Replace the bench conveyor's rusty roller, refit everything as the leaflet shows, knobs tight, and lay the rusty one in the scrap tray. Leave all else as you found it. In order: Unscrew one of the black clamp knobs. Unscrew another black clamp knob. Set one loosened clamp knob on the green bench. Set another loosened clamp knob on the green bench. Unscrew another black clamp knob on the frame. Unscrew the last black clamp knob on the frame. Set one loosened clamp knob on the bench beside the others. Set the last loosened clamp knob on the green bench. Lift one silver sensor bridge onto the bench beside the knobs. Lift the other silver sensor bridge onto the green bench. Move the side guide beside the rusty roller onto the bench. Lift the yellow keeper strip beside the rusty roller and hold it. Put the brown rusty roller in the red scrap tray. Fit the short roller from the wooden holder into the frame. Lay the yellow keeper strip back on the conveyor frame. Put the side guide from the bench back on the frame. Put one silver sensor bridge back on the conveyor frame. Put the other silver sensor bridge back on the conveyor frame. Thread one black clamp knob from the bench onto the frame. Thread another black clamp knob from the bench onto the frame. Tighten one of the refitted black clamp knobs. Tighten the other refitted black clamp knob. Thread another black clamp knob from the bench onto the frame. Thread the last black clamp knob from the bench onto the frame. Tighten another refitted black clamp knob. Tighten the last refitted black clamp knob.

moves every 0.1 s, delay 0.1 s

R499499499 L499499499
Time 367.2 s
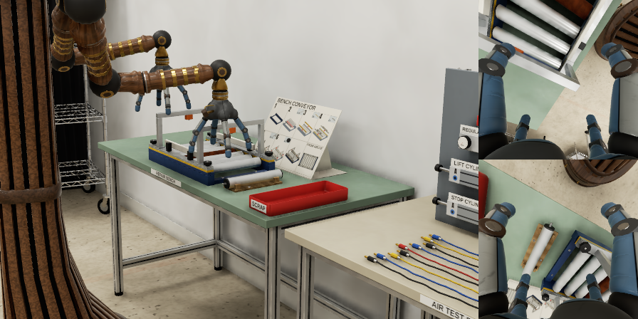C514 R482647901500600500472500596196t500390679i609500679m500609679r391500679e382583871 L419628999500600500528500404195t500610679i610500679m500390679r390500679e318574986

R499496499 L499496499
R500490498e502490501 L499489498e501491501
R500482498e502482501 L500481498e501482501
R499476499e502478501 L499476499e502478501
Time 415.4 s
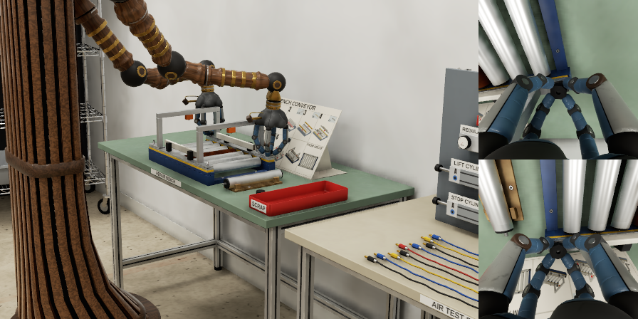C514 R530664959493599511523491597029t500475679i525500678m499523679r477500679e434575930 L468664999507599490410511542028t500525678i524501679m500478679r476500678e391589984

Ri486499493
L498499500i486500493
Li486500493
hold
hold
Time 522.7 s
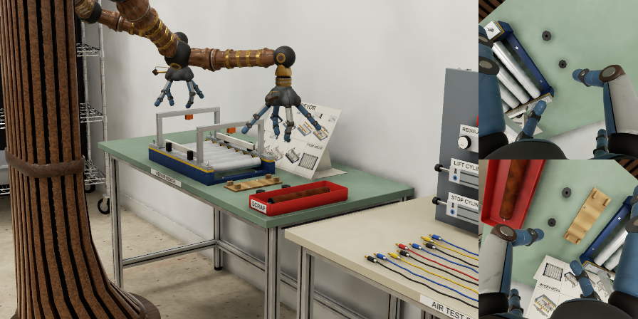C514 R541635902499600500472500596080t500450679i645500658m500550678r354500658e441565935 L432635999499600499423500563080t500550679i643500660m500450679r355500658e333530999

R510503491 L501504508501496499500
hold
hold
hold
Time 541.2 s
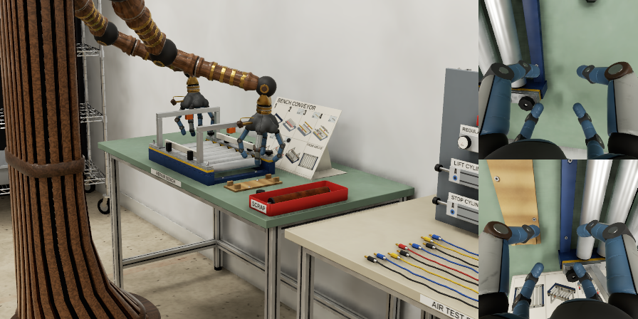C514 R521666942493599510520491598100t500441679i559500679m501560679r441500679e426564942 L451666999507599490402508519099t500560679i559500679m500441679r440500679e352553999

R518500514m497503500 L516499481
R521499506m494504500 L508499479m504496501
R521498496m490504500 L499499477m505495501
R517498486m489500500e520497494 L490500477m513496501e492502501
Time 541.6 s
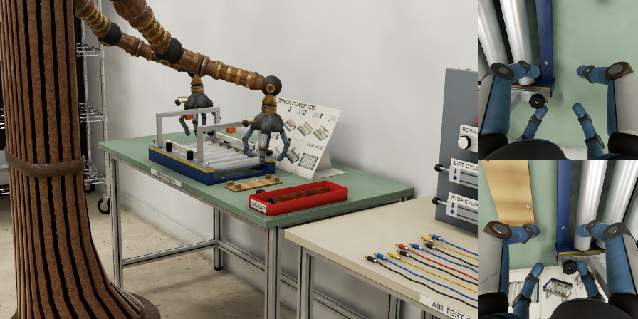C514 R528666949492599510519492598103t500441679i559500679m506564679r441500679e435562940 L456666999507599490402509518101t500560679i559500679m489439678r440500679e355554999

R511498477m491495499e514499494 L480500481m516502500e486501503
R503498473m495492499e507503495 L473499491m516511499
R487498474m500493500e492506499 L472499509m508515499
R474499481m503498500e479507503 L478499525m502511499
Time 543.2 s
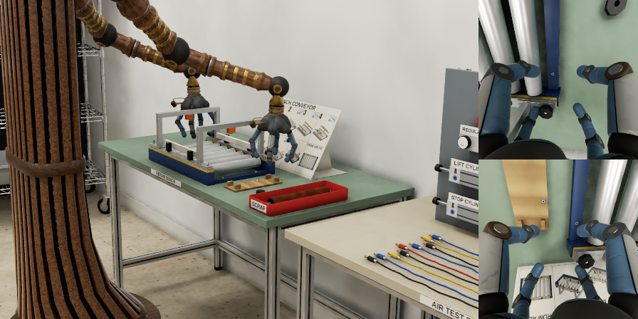C514 R532666939493599510520492598103t500441679i559500679m497563679r441500679e435563939 L449666999507599490402509519107t500560679i559500679m503433680r440500679e346554999

R473499501m503498500e478503507 L499499529m501511498e511497500
R479500522m505500500e484499507 L521500521m496500500e532499495
R496501527e499495504 L529500504m495496501e535500493
R510502521m502505500e514494499 L525499489m495495501e526501493
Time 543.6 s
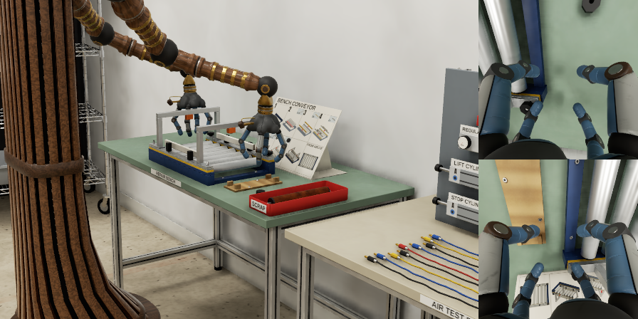C514 R521665941494599510520491598095t500441679i559500679m498556678r441500679e427564942 L449666999507599489402509519095t500560679i559500679m505446678r440500679e351553999

R517500512 L516499480m499494501e515502495
R520498505m496506501 L507499477m502493501e506502497
R520498495m494504501 L497499476m505493501e498503499
R518498487m493499500 L488499478m511496501e491503500
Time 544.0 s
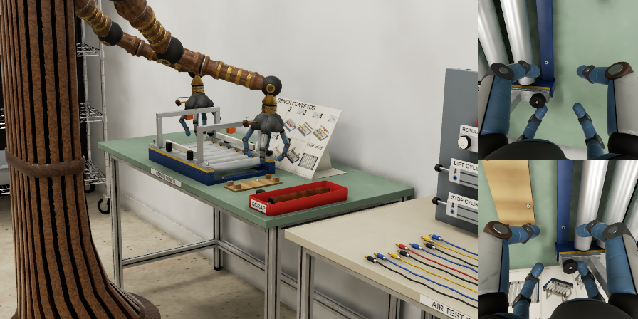C514 R527666949493599510519492598103t500441679i560500679m508563679r441500679e433562942 L457666999507599490402508518099t500560679i559500679m490441678r440500679e357553999

R512498478m492494500 L480499483m513504500e484503501
R504498473m492490499 L474499492m512511500e480502503
R487499472m495488499 L472499509m506515499e481500504
R474499479m499493499 L477499524m501514499e488498503
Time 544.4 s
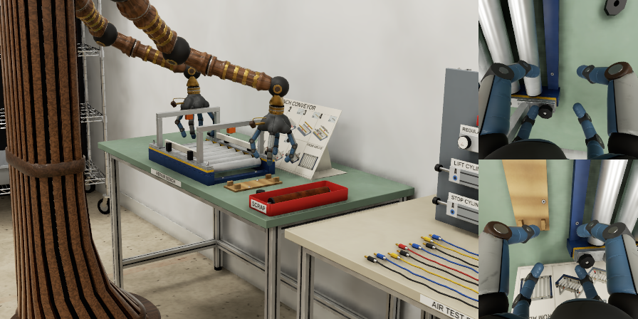C514 R532666941493599510520492598105t500441679i560500679m498565679r441500679e438562939 L451666999507599490402509519110t500560679i559500679m504430680r440500679e349554999

R473499501m502498500 L498500527m499509499e511498499
R480501522m503501500 L521500521m495502500e532499495
R496502527m503501500 L529500504m495498500e535500493
R510501521 L525499489m496496500e526501493
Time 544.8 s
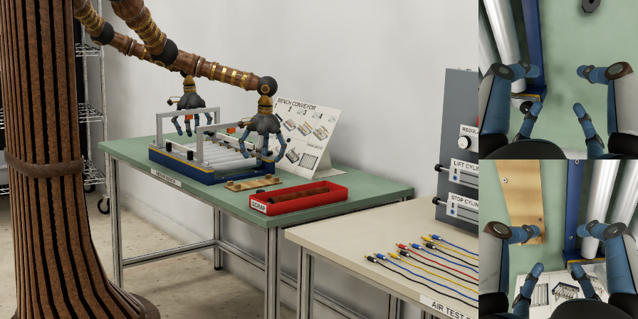C514 R521665941494599510520491598096t500441679i560500679m499556678r441500679e427564942 L449666999507599489402509519096t500560679i559500679m505444678r440500679e351553999

R518499512m498505501 L516498480m499495501e514503494
R520499504m495506501 L507498476m502494501e505503496
R519498495m490504501 L497498476m505494501e498502499
R517496488m489499500 L489498478m510498500e492502501
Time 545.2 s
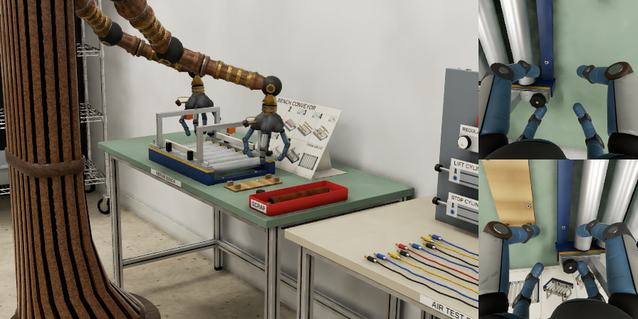C514 R527666949493599510519492598103t500441679i560500679m508563679r441500679e433562942 L457666999507599490402508518100t500560679i559500679m491440679r440500679e357553999

R512489485m492494500 L486491484m511505500e488499504
R505483488m494490499 L488484492m508511499e490495505
R493484500m498490499 L499484505m506513499e504493502
R485490511m501496499 L510490512m501507499e517495498
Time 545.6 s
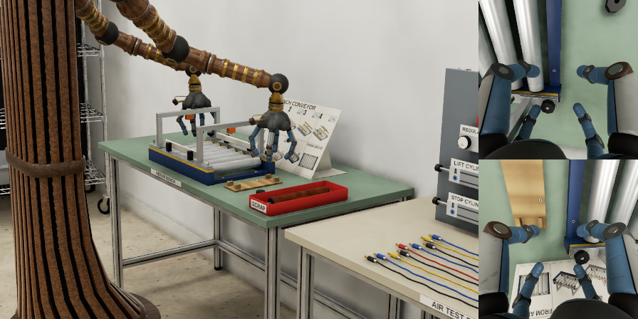C514 R532662944493599510520491598103t500441679i560500679m497563679r441500679e437560941 L453663999507599490402509519105t500560679i559500679m501435679r440500679e351552999

R490497510m504499500 L510496509m498502500
R498500503m504501500
hold
Lm499499500
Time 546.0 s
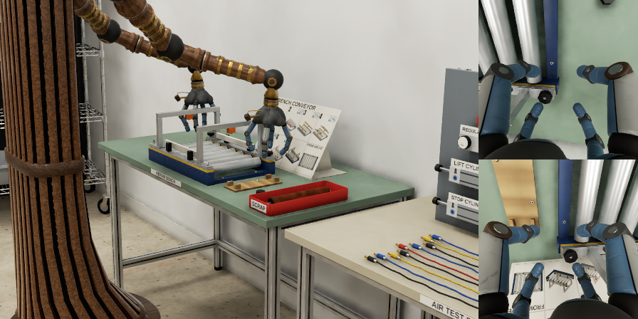C514 R528660948493599510520492598099t500441679i560500679m499559679r441500679e433559943 L456661999506599490402508519099t500560679i559500679m501441679r440500679e355551999

hold
hold
hold
R499499499 L500499499
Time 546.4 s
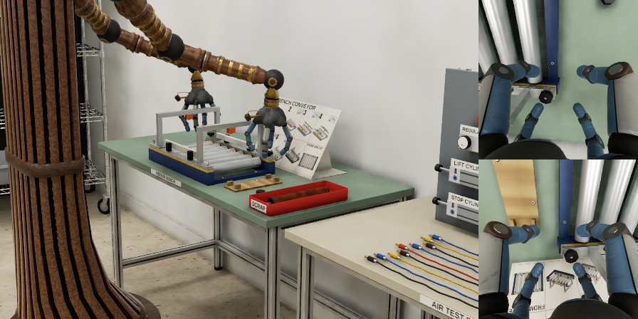C514 R528660948493599510520492598100t500441679i560500679m500560679r441500679e433559943 L456660999507599490402508519100t500560679i559500679m500440679r440500679e355551999

hold
hold
hold
R487500490 L490499511
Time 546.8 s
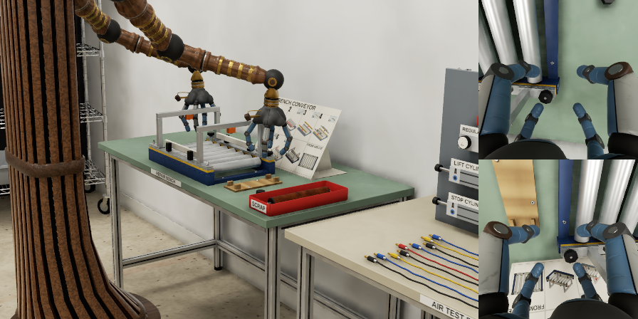C514 R528660948493599510520492598100t500441679i560500679m500560679r441500679e432559943 L456660999507599490402508519100t500560679i559500679m500440679r440500679e355551999

R476502482 L482502523
R478507483 L482508520
R487513489e496506497 L488513510
R498513495 L497512501
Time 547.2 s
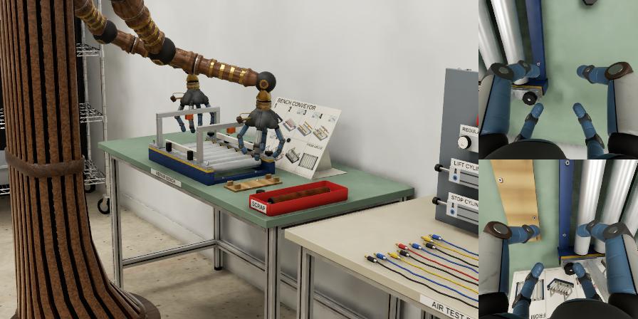C514 R520662942494599510520491598100t500441679i560500679m500560679r441500679e425563944 L450663999507599490402509519100t500560679i559500679m500440679r440500679e351552999

R505509502 L506507495
R510504510 L514502489e517500496
R513500516 L517500485e520499496
R516499514 L513499482
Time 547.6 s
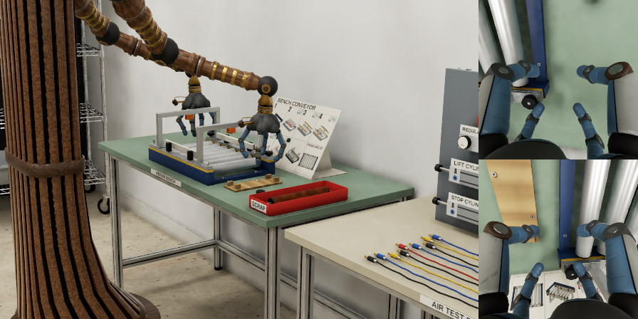C514 R522666945493599510520492598096t500441679i560500679m505556678r441500679e427563942 L454666999507599490402508519097t500560679i559500679m498443678r440500679e354553999

R519498507m495505501 L507499479m505496501
R520498496m493504501 L499499477m505496501
R518498487m492500500 L491497477m513497501
R512499477m492496500e514499494 L487490482m515504500
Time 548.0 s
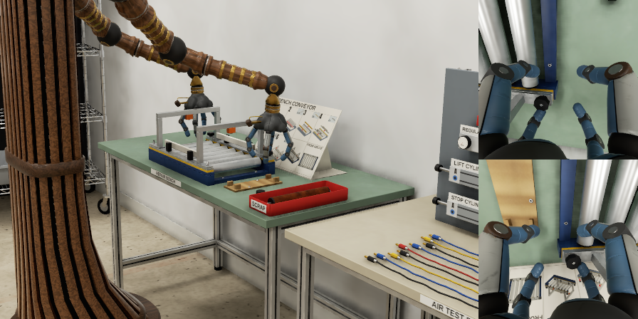C514 R530666948493599510519492598107t500441679i560500679m506567680r441500679e435562941 L456666999507599490402509518109t500560679i559500679m489431679r440500679e356554999

R503498472m491491499 L487483493m515512499
R487498473m495489499 L493484516m507514498e500490505
R474499481m499494499 L498491533m500506499e510492502
R473500502m503499500 L495504530m496501500e508500498
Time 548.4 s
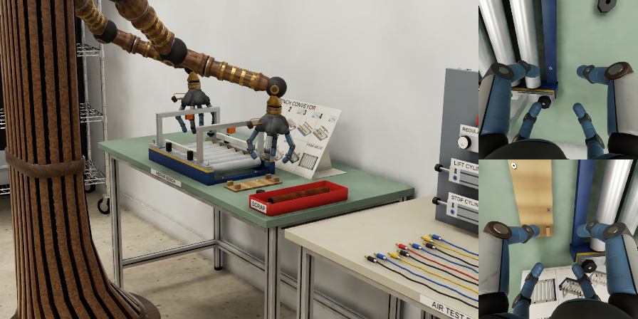C514 R528666937493599510520491598100t500441679i560500679m496560679r441500679e436563939 L453661999507599491402509519099t500560679i559500679m505441678r440500679e351551999

R479500522m504501500 L490514518m495499501e503506496
R494500526 L494514505
R508500522m502505501 L503508495
R517500514m499507501 L513502488
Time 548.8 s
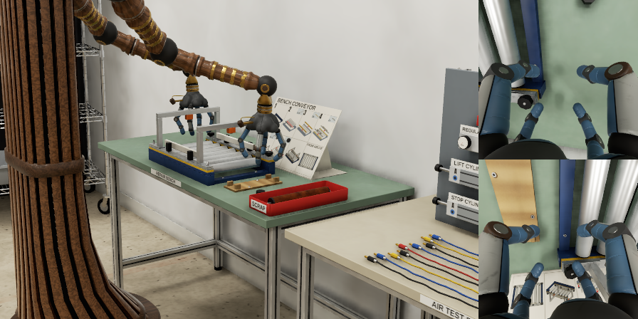C514 R522666945493599510520491598094t500441679i560500679m503554678r441500679e427563943 L450666999507599489402509519099t500560679i559500679m500441679r440500679e352552999

R521500505m496508502 L518499485
R521499496m491507501 L515499481m501497500
R518497488m490501501e520496494 L507499479m504495500
R511490485e513494498 L498498477m505494501
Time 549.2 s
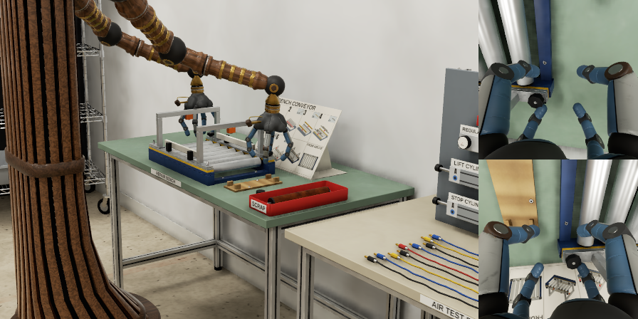C514 R530666948493599510519492598108t500441679i560500679m504568680r441500679e435562941 L456666999507599490402508518097t500560679i559500679m491443678r440500679e356554999

R502483487m494492499e503494503 L490497477m512497501
R482484493m497491499 L486490483m514504500e490498504
R466491499m501495499 L487483496m512510499e491493506
R469503496m503498500 L493484517m505509499e501491505
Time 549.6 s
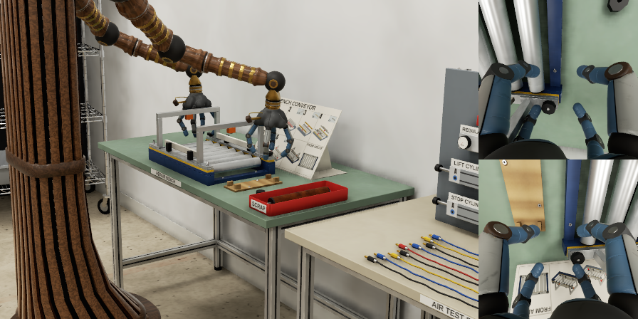C514 R524660944494599511520491597100t500441679i560500679m497560679r441500679e428560944 L453662999507599491402509519103t500560679i559500679m503437679r440500679e351552999

R482514490 L499492533m498504500e510493502
R496516493 L497505529m496501500e508500498
R505510501 L492514516m496500500e502506496
R509504510 L494513503e502507496
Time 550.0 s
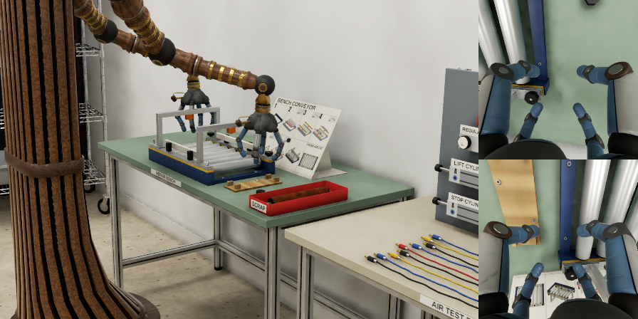C514 R520665942493599510520491598100t500441679i560500679m500560679r441500679e425563943 L451663999507599489402508519099t500560679i559500679m501441679r440500679e352551999

R512500516 L501507496e506505495
R516499514 L511502490e515503494
R520498506m495506501 L517500486e520502494
R521498496m493506500 L516499481e516502495
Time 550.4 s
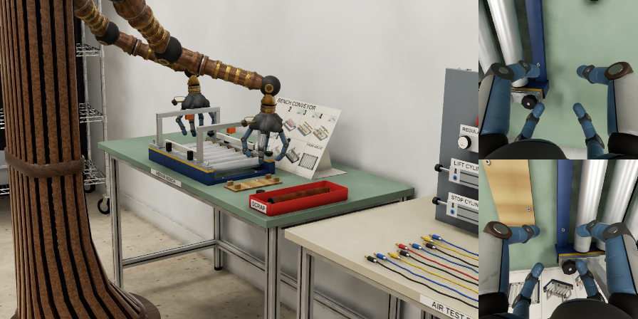C514 R525666948493599510519492598098t500441679i560500679m509558679r441500679e431562942 L453666999507599490402509519095t500560679i559500679m498445678r440500679e354553999

R519498489m491501500 L509499478m504494501e509503496
R513490486m490496499 L500499476m505491502e500503498
R504482487m490491499 L492498475m513489502e494502500
R492484499m492491499 L489491479m520487503
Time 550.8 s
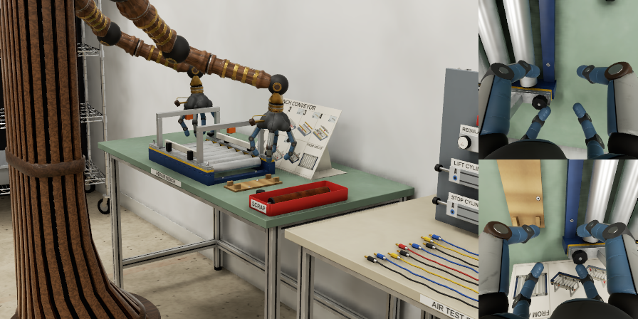C514 R532663945493599510520492598105t500441679i560500679m500565679r441500679e438561941 L455666999507599491402509517094t500560679i559500679m481447676r440500679e355553999

R484490510m498496500 L491484485m528489503
R488495509m502498500 L502484493m532494502
Rm504500500 L511490503m532503500
L510494508m501506499
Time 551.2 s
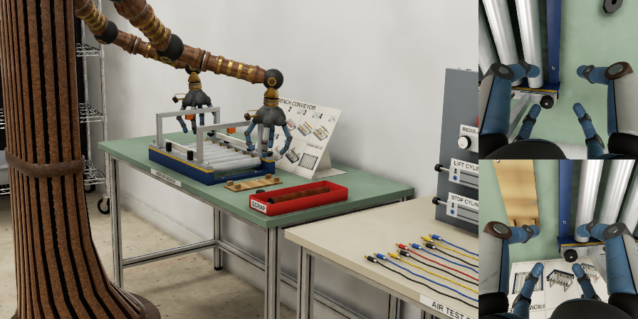C514 R528659947494599510520492598099t500441679i560500679m498559678r441500679e432559943 L455661999507599490402509518107t500560679i559500679m506433679r440500679e352552999

Rm501500500 Lm493506500
R499499500 L500500500m492505500
Lm496503500
hold
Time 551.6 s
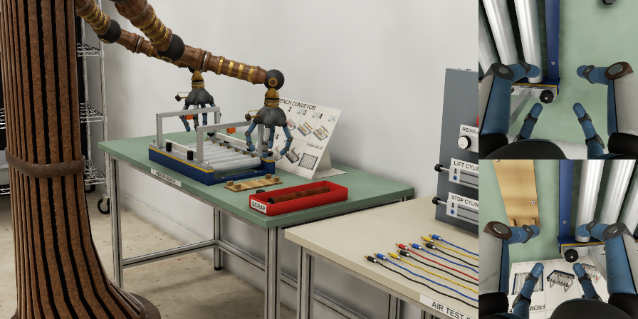C514 R528660948493599510520492598099t500441679i560500679m500560678r441500679e432559943 L456660999506599490402508519101t500560679i559500679m501439679r440500679e355551999

Lm499501500
hold
hold
hold
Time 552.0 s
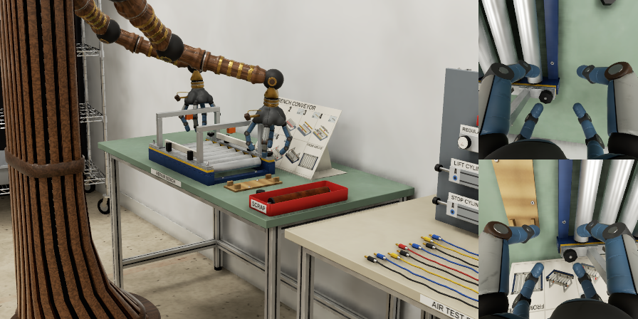C514 R528660948493599510520492598099t500441679i560500679m500560678r441500679e432559943 L456660999507599490402508519100t500560679i559500679m500440679r440500679e355551999

hold
hold
R501498502502497500500t500505500i495500500m500496500r505500500 L503497499499501499500t500495500i495500500m500505500r505500500
R504498506503493501500 L508497499498502498500
R505501508502493500500t500505500i495500500m500496500 L511500499498500499500t500495500i495500500m500505500r505500500
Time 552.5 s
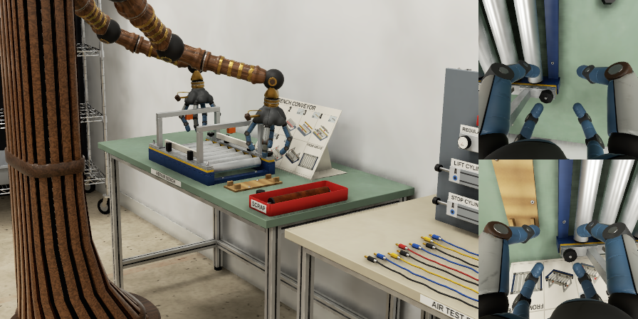C514 R528660948493599511518491598098t500441679i559500679m500559678r441500679e433559943 L457660999507599489402509520099t500559679i559500679m500441679r441500679e355551999

R506504509501495500500t500505500i495500500m500496500r505500500 L512504499499497500500t500495500i495500500m500505500r505500500
R505506509501495499500t500505500i495500500m500496500r505500500 L511506498500495500500t500495500i495500500m500505500r505500500
R503507508501494499500t500505500i495500500m500496500r505500500 L509506498500494500500t500495500i495500500m500505500r505500500
R500506506501494499500t500505500i495500500m500496500r505500500 L507505498500493501500t500495500i495500500m500505500r505500500e516501494
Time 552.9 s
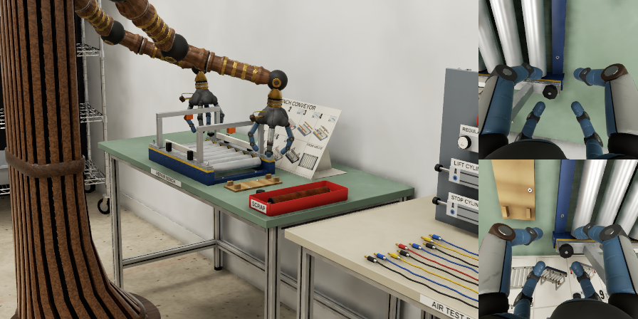C514 R531662954492599512507489599084t500449679i552500679m500553678r448500679e437560941 L463662999508599487402510515083t500551679i552500679m500448679r448500679e361553999

R500506505501494499500t500505500i495500500m500496500r505500500 L506505497500493501500t500495500i495500500m500505500r505500500
R500505505501494499500t500505500i495500500m500496500r505500500 L506504497500495500500t500495500i495500500m500505500r505500500
R500503504501495499500t500504500i495500500m500496500r505500500e507498498 L505503497500496500500t500495500i495500500m500505500r505500500
R499501503501496499500t500504500i495500500m500496500r505500500 L504501497500495500500t500495500i495500500m500505500r505500500
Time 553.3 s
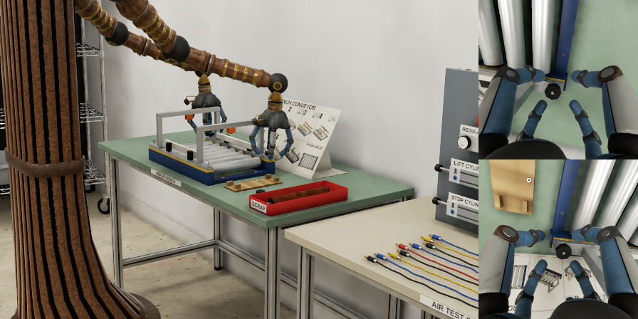C514 R531665957492599512498488599074t500455679i546500679m500549678r454500679e438560940 L466665999508599487401509506072t500545679i546500679m500454679r454500679e365554999

R499500503501496499500t500504500i495500500m500496500r505500500 L503500495500496500500t500495500i495500500m500505500r505500500
R498500502t500504500i495500500m500496500r505500500 L502499495t500495500i495500500m500505500r505500500
R497499502t500504500i495500500m500496500r505500500 L501499496500499500500t500495500i495500500m500505500r505500500
Rt500504500i495500500m500496500r505500500 L501499496t500495500i495500500m500505500r505500500
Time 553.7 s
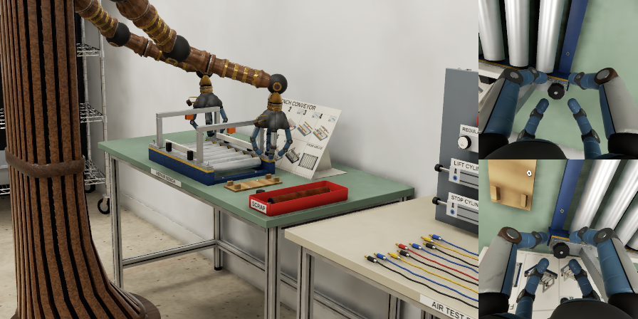C514 R531665958492599512494487599064t500460679i540500679m500544678r460500679e438561940 L467665999508599487400509501059t500538679i540500679m500459679r460500679e366554999

R498499500t500504500i495500500m500496500r505500500 Lt500495500i495500500m500505500r505500500
Rt500504500i495500500m500496500r505500500 Lt500495500i495500500m500505500r505500500
Rt500504500i495500500m500496500r505500500 Lt500495500i495500500m500505500r505500500
Rt500504500i495500500m500496500r505500500 Lt500495500i495500500m500505500r505500500
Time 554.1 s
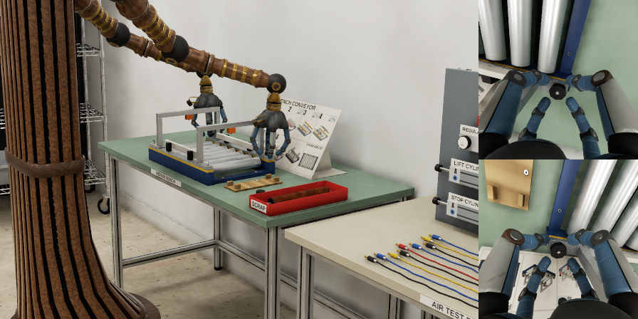C514 R530665959492599512494487599056t500465679i535500679m500540678r465500679e437561940 L467665999509599487400509501049t500533679i535500679m500464679r465500679e366554999

Rt500504500i495500500m500496500r505500500 Lt500495500i495500500m500505500r506500500
Rt500504500i495500500m500496500r505500500 Lt500495500i495500500m500506500r506500500
Rt500504500i495500500m500496500r505500500 Lt500495500i495500500m500506500r506500500
Rt500504500i495500500m500496500r505500500 Lt500495500i495500500m500506500r506500500
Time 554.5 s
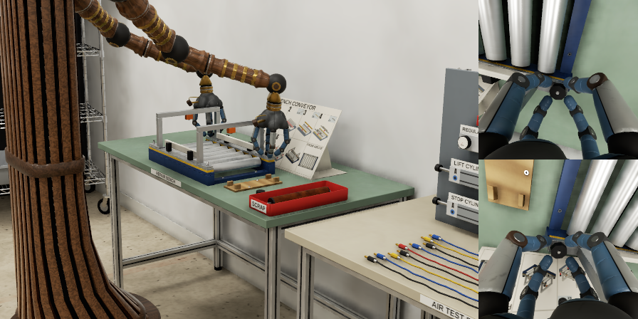C514 R530665959492599512494487599045t500470679i529500679m500535678r471500679e437561940 L467665999509599487400509501035t500526679i529500679m500471679r471500679e366554999

Rt500504500i495500500m500496500r505500500 L500499497t500495500i495500500m500506500r507500499
Rt500504500i495500500m500496500r505500500 Lt500501500i495500500m500506500r507500499
Rt500504500i497500500m500496500r505500500 Lt500501499i500500499m500501499r508499498
Rt500504500i500500499m500496500r501500499 L500500497t500489495i486500493m500515492r516499492
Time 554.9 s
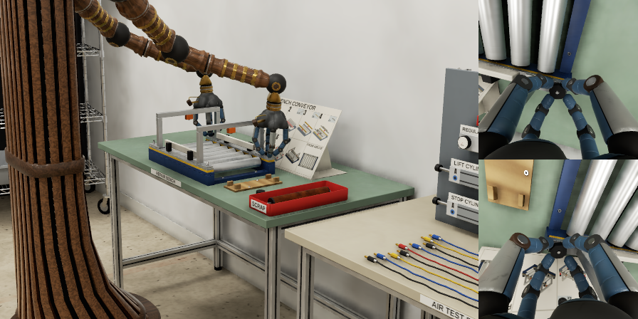C514 R530665959492599512494487599036t500475679i525500680m500531679r476500679e437561940 L467665999509599487400509500030t500525680i526500680m500475680r474501681e366554999

Rt500499500m500496500r500500499 Lt500479489i472500483m500528483r529499482
R500500499500501500500t500499500m500496500 L500500497500502500500t500473484i462500475m500538475r540499473
R500499499500507501500m500496501 L500500497501508500500m500537475
R499499499499513502500m500496500 L500499497501513499500r539499473
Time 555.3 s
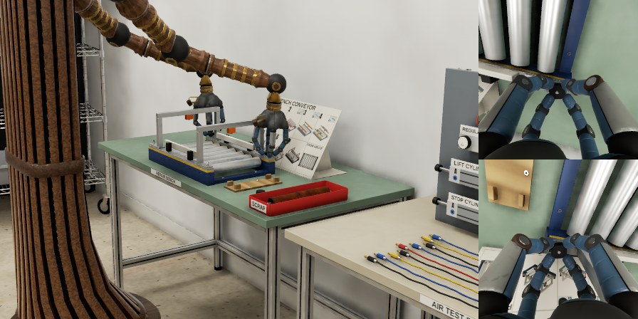C514 R530665959492599512494487599032t500475679i526500679m500527679r476500679e437561940 L467665999509599488400509501025t500522678i524500679m500477679r475501680e366554999

R499499499499515502500m500495500 L500499497501516498500t500475485r539498474
R500499499499516502500t500505498i493500497m500493497r506499497 L500499497501517498500
R500500499499516502500t500515492i479500489m500480488r520499489 L500500497501517498500i465503477r539494474e507498498
R500500498499516502500t500524486i467501480m498468479r533499479 L500500498501518497500
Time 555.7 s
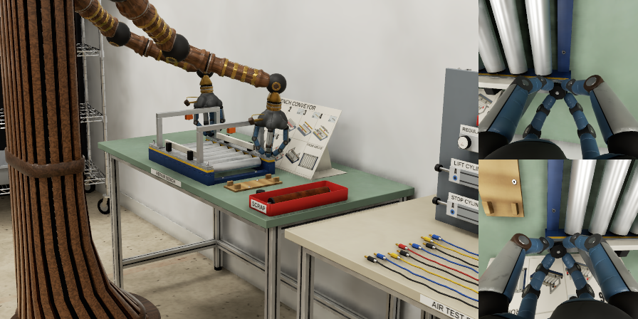C514 R530665959492599513517489598030t500475679i526499679m501524680r476501679e438559941 L467665999508599488403510523025t500522678i523498678m497477679r474505680e366554999

R499499498498516502500t500526484i464502476m497465476r536497476e507493502 L500499498500518497500i466505477m506537475r539490473
R499499499498515502500i465503477r533492478 L501499498500516498500i467506478m507536476r539487474
R499499499499510501500m496466477r531490480 L501499498499511499500i467508478m508536475r539484473
Rr530490480 L501499498499505499500
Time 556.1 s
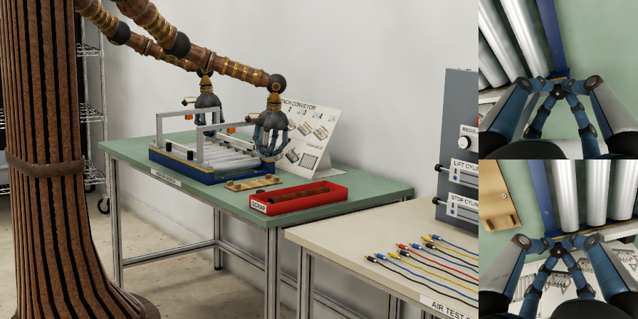C514 R530665959492599513541492591026t500477678i524498678m502522678r480506677e439557942 L467665999508599489412512547025t500521678i522497678m495477679r475509679e367552999

Ri465504476r530489479 Lt499475485i467509478m509537475r538484474
Lt499475485r538490473
Lt499475484r536493475
Rr530488480
